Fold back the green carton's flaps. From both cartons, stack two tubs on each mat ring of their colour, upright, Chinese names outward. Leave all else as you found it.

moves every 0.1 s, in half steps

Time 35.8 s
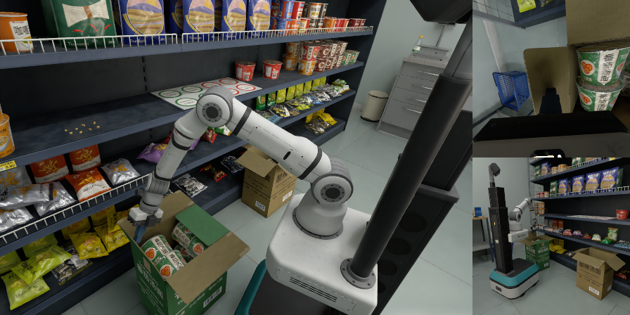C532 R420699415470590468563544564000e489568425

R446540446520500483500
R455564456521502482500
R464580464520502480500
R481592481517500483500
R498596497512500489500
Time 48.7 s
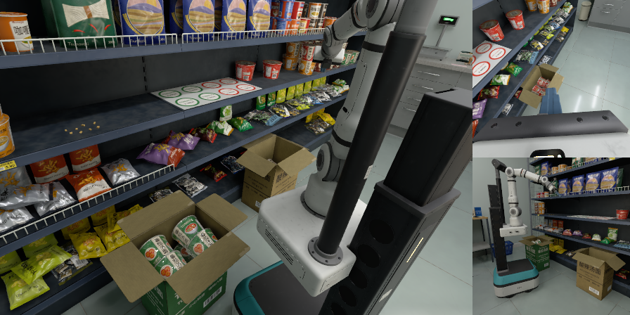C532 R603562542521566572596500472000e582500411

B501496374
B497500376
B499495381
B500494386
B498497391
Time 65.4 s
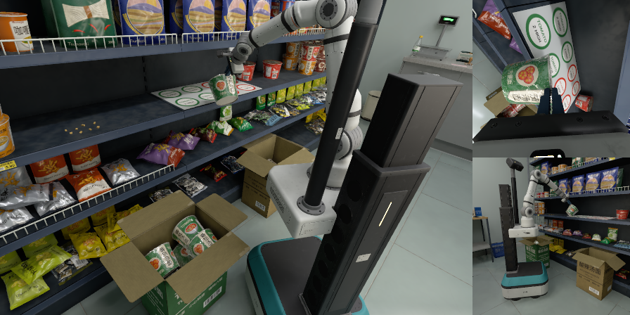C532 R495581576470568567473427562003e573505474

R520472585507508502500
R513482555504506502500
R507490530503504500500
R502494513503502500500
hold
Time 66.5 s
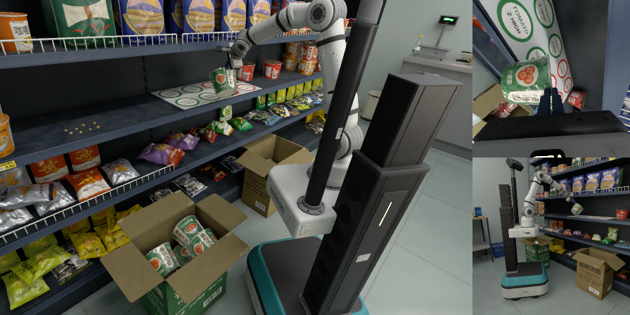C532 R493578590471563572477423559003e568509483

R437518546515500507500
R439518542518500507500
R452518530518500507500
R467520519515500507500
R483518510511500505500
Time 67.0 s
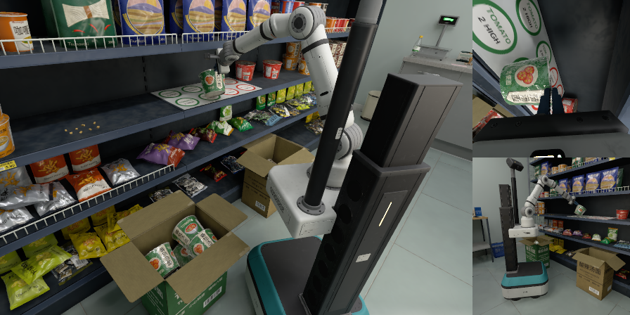C532 R479583600468551580481414548003e557517491

R492518506507498502500
R500516500506500501500
R505514494507502502500
R511518485512502503500
R515522479518502504500
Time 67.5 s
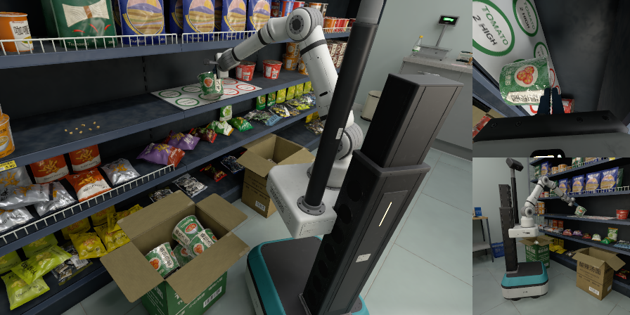C532 R479586599467544584484410541003e556517492

R517528473522502506500
R516532468526502508500
R517536465529500509500
R515536467529500509500
R513534473524500510500
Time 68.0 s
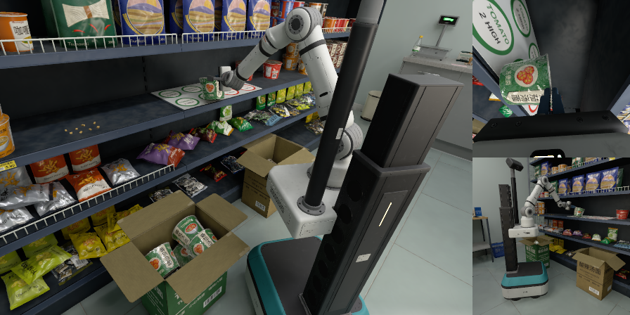C532 R483592589463518591494402516003e554518490

R507528482520500507500
R500520503514500505500
R493510520510500503500
R485506543
R480504554503502500500
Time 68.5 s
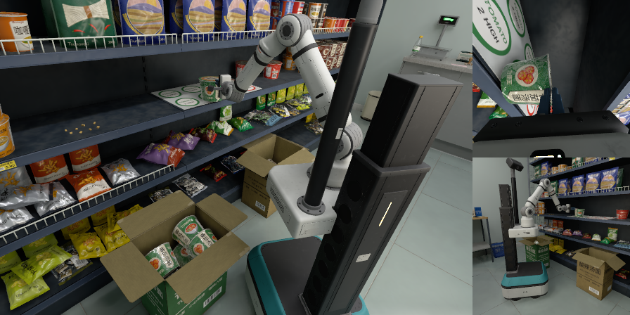C532 R482596591462505592498400505003e548523495

R479506553504502502500
R485510543507500502500
R492510526
R495508511506500501500
hold
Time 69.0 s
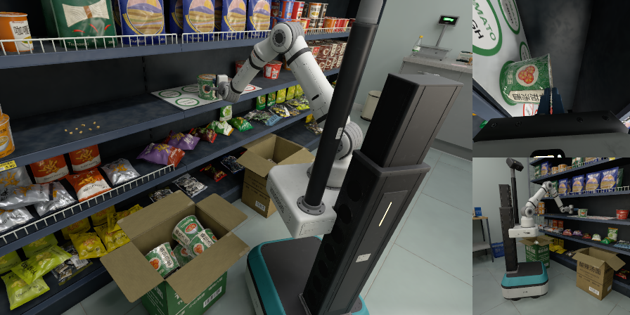C532 R478598600463500593500400500003e545530501

R498502501
hold
hold
R500502500500500500513
hold
hold
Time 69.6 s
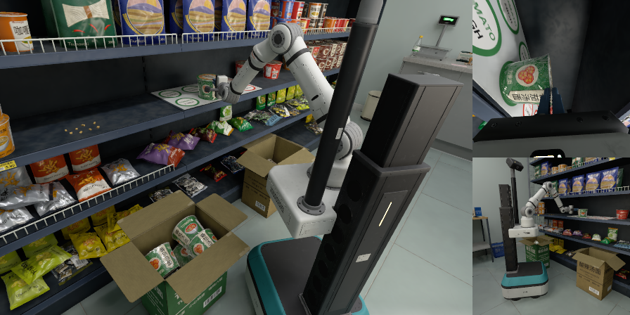C532 R478598600463499593501400500008e544530502

hold
hold
R500498500
R502498499
R502498493
R509496479
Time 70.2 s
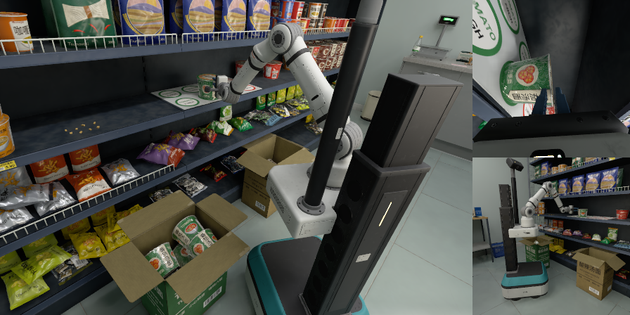C532 R478598600463500593500400500016e545530502

R515490459
R518488437496500498506
R516494414491500494500
R512510397483500490500
R505530385477500485500
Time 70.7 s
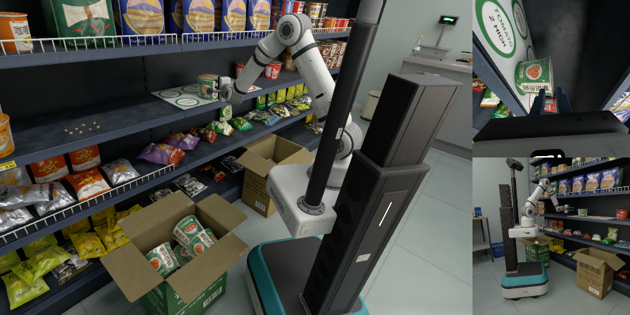C532 R482598582463507593497400506022e548521491

R499548380471498481500
R494560376470498480500
R490566378469496481500
R486570382469494481500
R481574385469492481500
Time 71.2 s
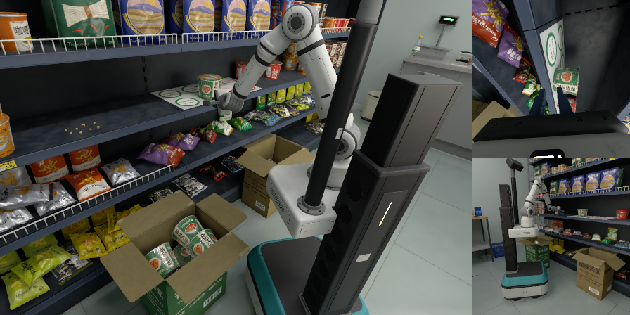C532 R481613551464536586480407531022e549515476

R475576384470492480500
R469578386471492481500
R464578390473490483500
R461580392474490484500
R458578395475490486500
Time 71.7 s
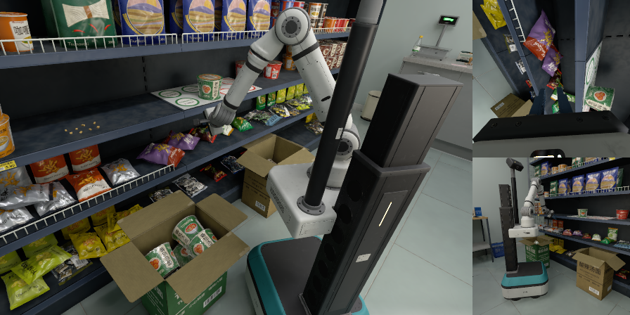C532 R473633522465561571463421549022e540518467

R456578396476488488500
R453578398476488488500
R451580399477490489500
R451580399479490491500
R453580401480490493500
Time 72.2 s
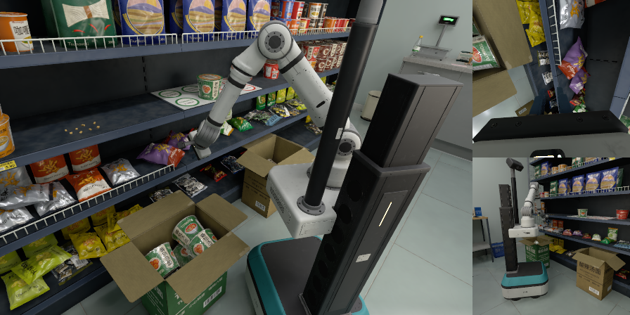C532 R460653495467577554451437560022e526528458

R454580403481490494500
R455580401482490493500
R458582402482490493500
R459584403484490495500
R460586405483490497500
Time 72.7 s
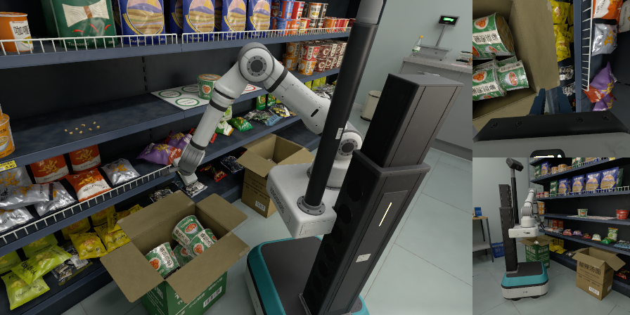C532 R449675470468586539442450564022e513544448

R465586404483490497500
R468588405485490496500
R470590405485490496500
R474592407486492498500
R482590417487492499500
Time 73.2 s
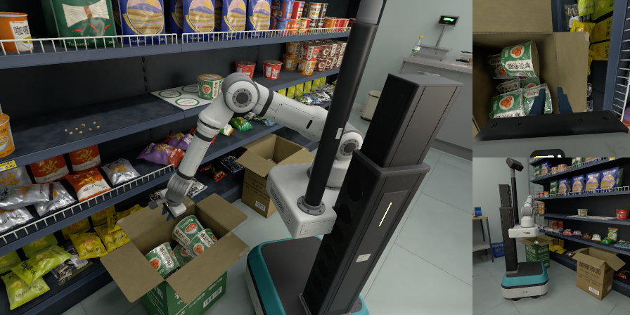C532 R441698445468592525435460565022e504564437

R488588432490494500500
R493572456493496500500
R496550478
R499524491497498500500
hold
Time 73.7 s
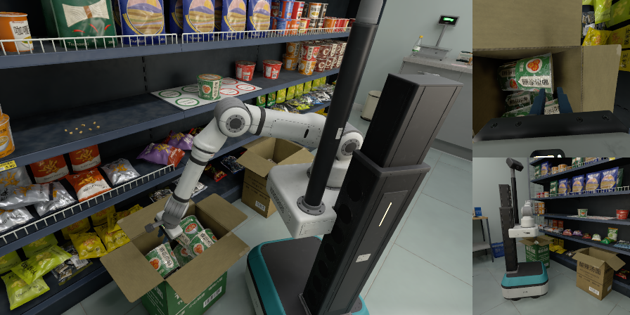C532 R439715434468593519433464565022e500578431

R498500501
hold
hold
R496510501501502502500
R492522503
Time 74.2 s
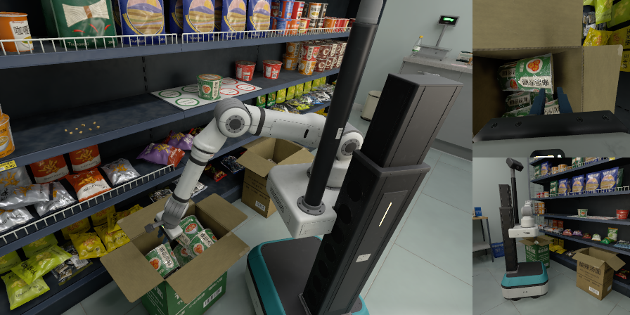C532 R438715434468593519433464565022e500579432

R486540505501504502500
R481552509501506502500
R480552510
R484544509
R488532507
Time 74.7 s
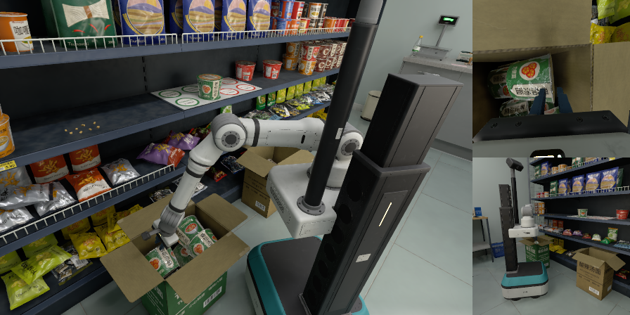C532 R434727436468592520435463567022e498592432

R489526505
R494518505
R495512504
hold
R500512503500500500478
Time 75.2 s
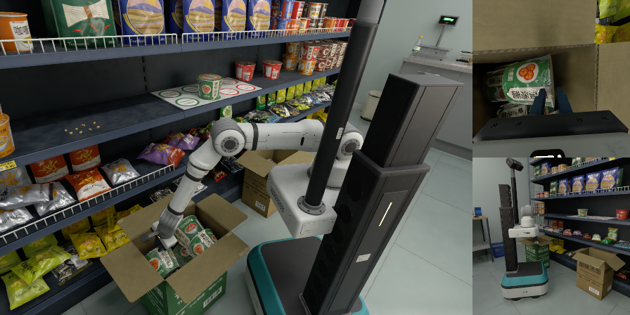C532 R433730437468592520435463567022e498596433

hold
hold
hold
R498508501
hold
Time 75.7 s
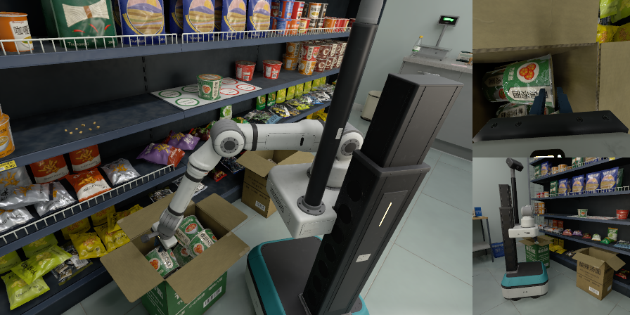C532 R433731437468592520435463567022e498596433

hold
hold
hold
hold
hold
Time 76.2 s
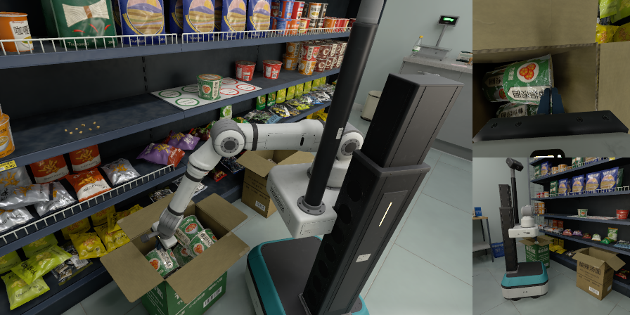C532 R433731437468592520435463567003e498596433

hold
hold
hold
R500504500
R501502502
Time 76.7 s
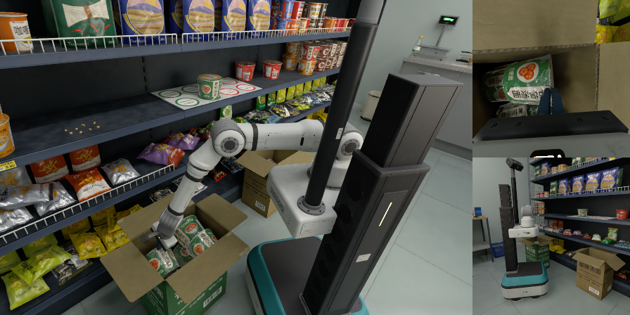C532 R433730437468592520435463566003e498596433

R504492499
R508478497
R511456492503500500500
R517436485504502502500
R523422484505502504500
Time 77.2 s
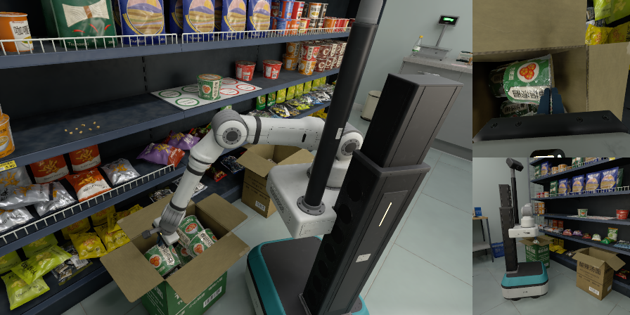C532 R436721435467592522436461566003e499588431

R528412484507500502500
R527400490508500504500
R524392495509502506500
R522384496512502506500
R519378496516502508500
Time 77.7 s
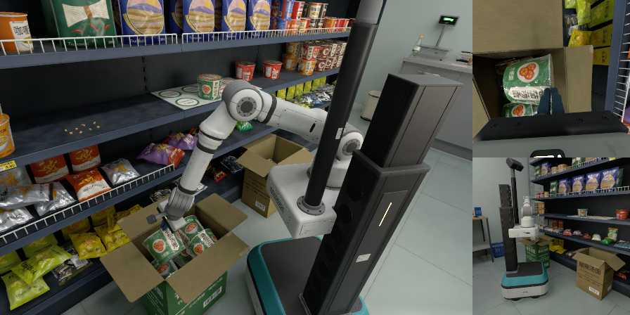C532 R442694433463588530439452563003e506563427

R517374493519502513500
R514374492521502515500
R514380505519502516500
R513388525519502516500
R517402554515500514500
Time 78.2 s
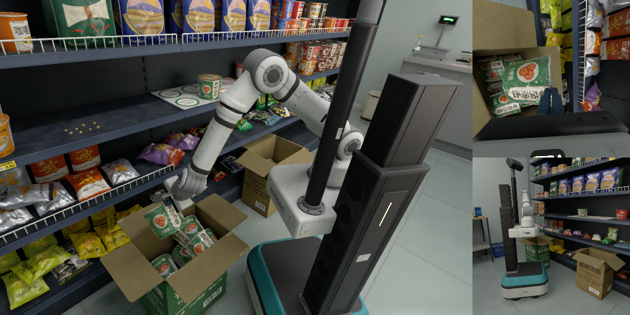C532 R446663435452576545447435554004e519542424

R519414580513498511500
R523426600510496507500
R526430607508496507500
R533432610506496505500
R536434610506494505500
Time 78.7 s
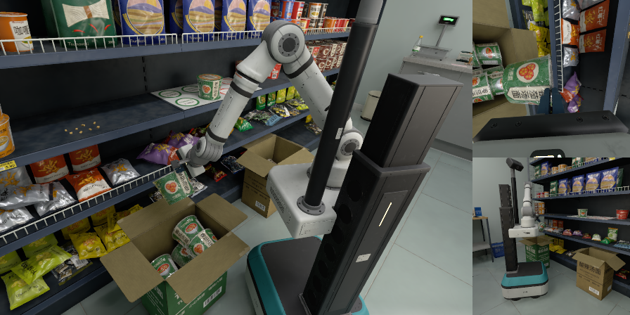C532 R453644462446569548449428547004e530525439

R538436606505492504500
R541436604505492504500
R544434604502492503500
R542434605502492503500
R539434605502492503500
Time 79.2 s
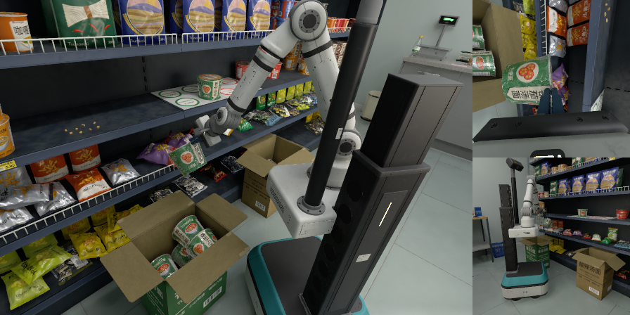C532 R464628489440566545448425541004e548512455

R537436605502492503500
R532434605501494502500
R531434606
R526432607
R522430608503500500500
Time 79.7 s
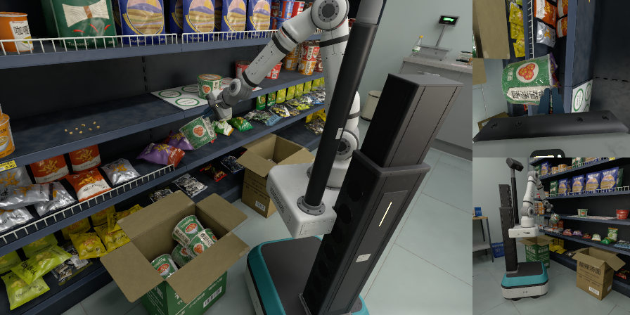C532 R472611517438566542446425539004e565505464

R520428609
R522430608501504502500
R520434599501506502500
R519440587500506500500
R521438586500504500500
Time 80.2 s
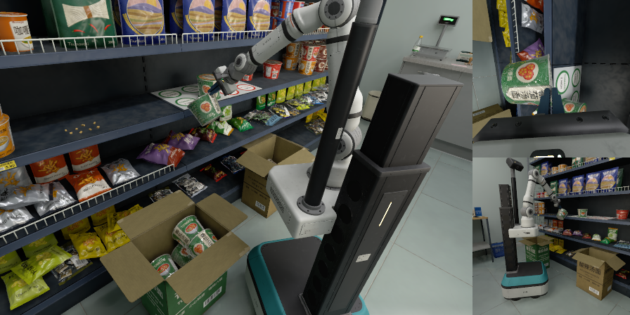C532 R477594542440566544447425540004e573504469

R525430596501506502500
R529424600501506502500
R533420600503508500500
R537418599503508500500
R541416597501508502500
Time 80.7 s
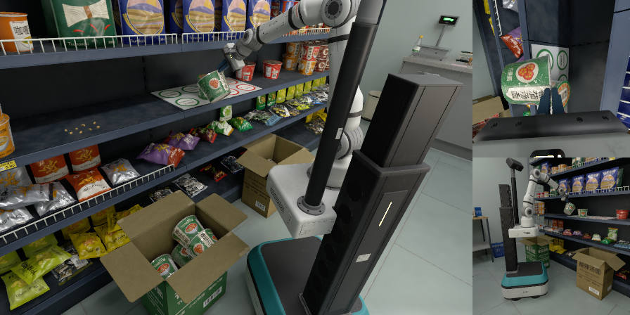C532 R486574568442566548449425543003e577504473

R543416593501508502500
R546414587501508502500
R547418577501508502500
R543430563503506500500
R533450545503504500500
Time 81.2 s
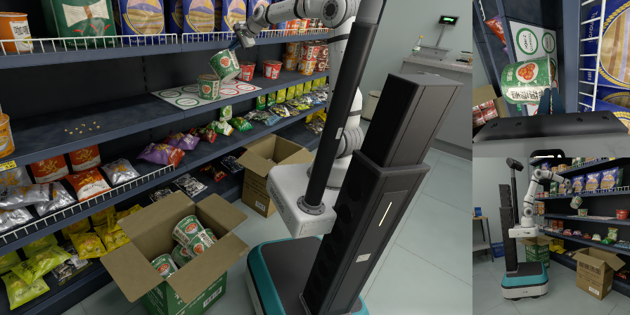C532 R497554588445566552452425545003e578505479

R519468526
R509484513
R502492503
hold
hold
hold
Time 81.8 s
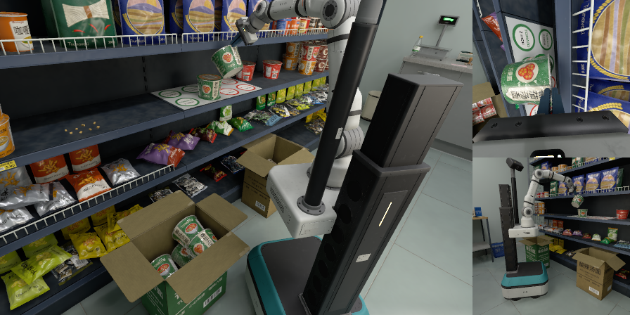C532 R499551591445565552453424545003e579506480

R492502503504500505500
R483508507507500510500
R477514512515500517500
R476516515521500522500
R483518517520500520500
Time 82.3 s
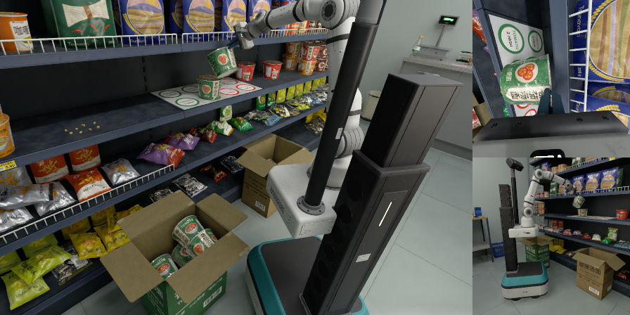C532 R494555593438552559463414536004e578506481

R486518518516502515500
R489518515511502509500
R493518510506500505500
R496516505504500505500
R499516498504500505500
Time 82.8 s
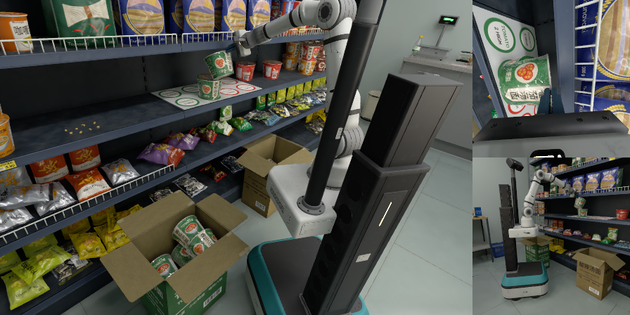C532 R492559597435543563470410530004e576507484

R503512490505498506500
R506514488506498508500
R508518487507498510500
R511518485510498510500
R516520481513500515500
